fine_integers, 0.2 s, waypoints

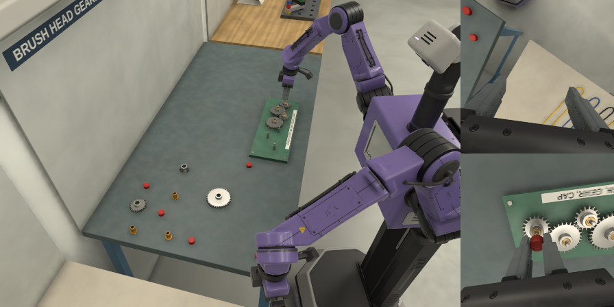R 288 -622 81, 6 -1 -100, 26 97 0, 21. L 514 365 240, 0 0 -100, -7 100 0, 94. Base. Camera 617 713 1063, -4 -70 -71, -100 6 -1
28792,-62191,8058,4031,30586,-52,2101,51389,36548,24048,-1160,31390,-10,9400,0,0,0

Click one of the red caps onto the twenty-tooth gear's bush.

28597,-62204,7322,4044,30614,-56,34,51445,36491,24047,-1160,31395,-9,9400,3,6,-1
